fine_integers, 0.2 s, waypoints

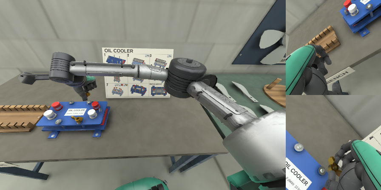R 521 138 974, 0 0 -100, 100 4 0, 6, tips 18 31 107, 19 60 108, 7 45 63, -10 42 56, -22 41 51. L 300 464 979, 0 0 -100, -99 17 0, 27, tips 16 -18 107, 16 -76 108, 7 -43 74, -10 -40 66, -22 -39 60. Base. Head -15 36. Camera 140 -22 1298, 70 -21 -68, -26 -97 3
52111,13770,97438,-21724,-22666,-22,637,1788,3143,10676,1858,6039,10801,658,4520,6318,-1035,4212,5612,-2167,4103,5144,30036,46378,97889,-20234,24030,-45,2718,1570,-1767,10664,1606,-7628,10783,661,-4341,7425,-981,-4005,6581,-2170,-3882,5992,0,0,0,-2634,6291

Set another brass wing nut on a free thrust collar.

52237,14181,96101,-21700,-22672,-129,0,1880,3887,10313,2022,5135,10328,659,4528,6320,-1055,4233,5565,-2090,4029,5232,30061,46315,97907,-20232,24033,-49,2758,1576,-1773,10663,1601,-7615,10778,664,-4349,7358,-983,-4015,6533,-2152,-3874,5990,-9,1,3,-2630,6291
